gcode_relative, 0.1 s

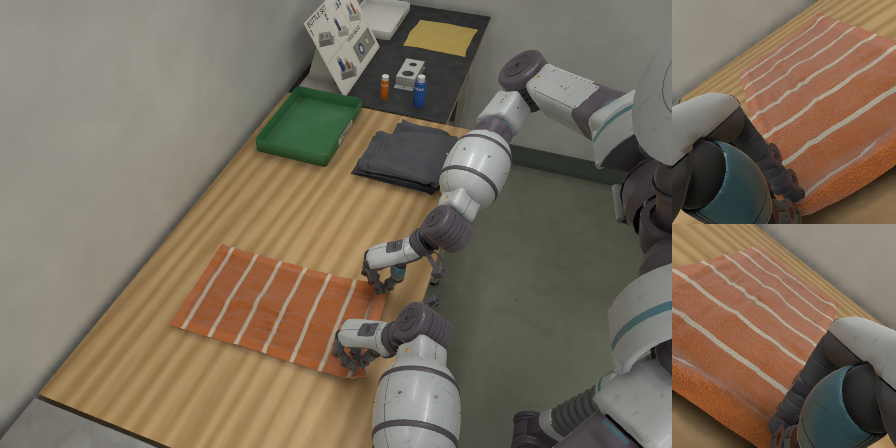R 510 -217 45, 9 0 -100, 100 2 9, 0, tips 18 47 153, 27 58 153, 6 62 154. L 520 -4 47, 8 -2 -100, -99 13 -8, 0, tips 21 -46 154, 33 -62 155, 6 -61 153. Base. Camera 398 674 1136, 17 -69 -70, -97 -24 0

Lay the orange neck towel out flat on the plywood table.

T1 G91 G1 X-1.7 Y0.0 Z-0.1 A0.0 B0.0 C0.0 S26.0
T1 M100 (thumb) -0.5 -17.8 2.4
T1 M100 (index) -0.6 18.2 1.6
T1 M100 (middle) 0.0 13.2 1.4
T2 G91 G1 X-1.5 Y0.3 Z0.0 A0.0 B0.0 C0.0 S26.3
T2 M100 (thumb) -1.1 19.9 2.9
T2 M100 (index) 1.3 -18.8 1.6
T2 M100 (middle) 0.0 -14.4 0.9
